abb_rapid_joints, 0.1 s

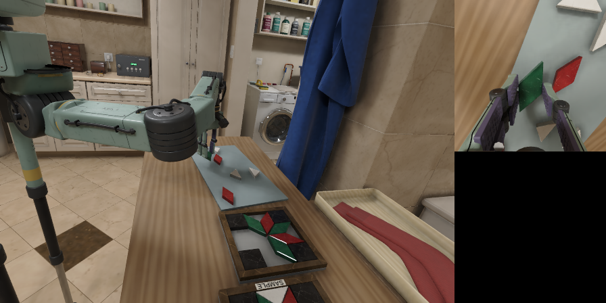R joints 44 93 -80 113 97 -98 -48, 667 100 72, 0 1 -100, 89 46 1, 33. Torso joints 617. Base. Camera 468 -664 422, 31 86 -40, 95 -30 10
MoveAbsJ [43.8,93.4,-79.8,112.6,97.0,-97.6,-47.8], vmax, fine, tool0;
g_MoveTo 33.3;
Set_torso [617.1];
Set_base [0.0,0.0,0.0];

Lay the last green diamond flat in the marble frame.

MoveAbsJ [50.2,93.6,-78.7,112.9,98.1,-99.1,-44.7], vmax, fine, tool0;
g_MoveTo 25.6;
